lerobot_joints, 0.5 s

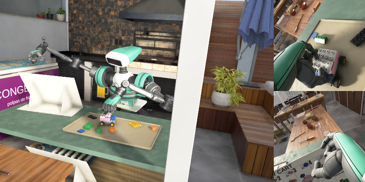R joints -16 108 55 68 136 -67 28, 580 -421 338, 20 80 -57, 97 -25 -1, 22, tips 16 21 106, 17 73 107, 6 44 74, -10 40 66, -22 39 59. L joints 73 64 -43 125 67 -82 36, 510 197 68, 1 -1 -100, -96 29 -1, 15, tips 17 -25 107, 17 -67 108, 6 -45 63, -10 -42 56, -22 -42 51. Torso joints 152. Base. Camera 1514 989 568, -83 -49 -25, -52 85 7
{"right_j1.pos": -16.1, "right_j2.pos": 108.0, "right_j3.pos": 54.8, "right_j4.pos": 68.3, "right_j5.pos": 136.0, "right_j6.pos": -66.9, "right_j7.pos": 28.5, "right_grip.pos": 23, "right_thumb_x.pos": 16.4, "right_thumb_y.pos": 21.1, "right_thumb_z.pos": 106.3, "right_index_x.pos": 16.7, "right_index_y.pos": 73.2, "right_index_z.pos": 107.2, "right_middle_x.pos": 6.4, "right_middle_y.pos": 43.5, "right_middle_z.pos": 74.2, "right_ring_x.pos": -9.9, "right_ring_y.pos": 40.4, "right_ring_z.pos": 65.9, "right_little_x.pos": -21.7, "right_little_y.pos": 39.1, "right_little_z.pos": 59.5, "left_j1.pos": 72.6, "left_j2.pos": 64.3, "left_j3.pos": -43.2, "left_j4.pos": 125.2, "left_j5.pos": 66.8, "left_j6.pos": -81.6, "left_j7.pos": 35.7, "left_grip.pos": 16, "left_thumb_x.pos": 17.2, "left_thumb_y.pos": -25.3, "left_thumb_z.pos": 106.8, "left_index_x.pos": 17.2, "left_index_y.pos": -67.0, "left_index_z.pos": 107.8, "left_middle_x.pos": 6.1, "left_middle_y.pos": -44.5, "left_middle_z.pos": 62.7, "left_ring_x.pos": -10.4, "left_ring_y.pos": -42.3, "left_ring_z.pos": 56.0, "left_little_x.pos": -21.9, "left_little_y.pos": -41.6, "left_little_z.pos": 51.2, "t1.pos": 151.6, "forward.pos": 0.0, "left.pos": 0.0, "turn_left.pos": 0.0}

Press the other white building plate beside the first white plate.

{"right_j1.pos": -16.1, "right_j2.pos": 108.0, "right_j3.pos": 54.8, "right_j4.pos": 68.3, "right_j5.pos": 136.0, "right_j6.pos": -66.9, "right_j7.pos": 28.5, "right_grip.pos": 24, "right_thumb_x.pos": 16.4, "right_thumb_y.pos": 20.9, "right_thumb_z.pos": 106.3, "right_index_x.pos": 16.8, "right_index_y.pos": 73.3, "right_index_z.pos": 107.2, "right_middle_x.pos": 6.4, "right_middle_y.pos": 43.5, "right_middle_z.pos": 74.3, "right_ring_x.pos": -9.9, "right_ring_y.pos": 40.4, "right_ring_z.pos": 66.0, "right_little_x.pos": -21.5, "right_little_y.pos": 39.1, "right_little_z.pos": 58.9, "left_j1.pos": 72.1, "left_j2.pos": 64.2, "left_j3.pos": -43.6, "left_j4.pos": 125.1, "left_j5.pos": 65.6, "left_j6.pos": -81.4, "left_j7.pos": 36.7, "left_grip.pos": 0, "left_thumb_x.pos": 17.7, "left_thumb_y.pos": -31.1, "left_thumb_z.pos": 104.1, "left_index_x.pos": 18.3, "left_index_y.pos": -59.7, "left_index_z.pos": 104.7, "left_middle_x.pos": 6.0, "left_middle_y.pos": -44.6, "left_middle_z.pos": 62.7, "left_ring_x.pos": -10.2, "left_ring_y.pos": -42.2, "left_ring_z.pos": 56.0, "left_little_x.pos": -21.2, "left_little_y.pos": -40.7, "left_little_z.pos": 52.0, "t1.pos": 151.6, "forward.pos": 0.0, "left.pos": -0.1, "turn_left.pos": 0.0}
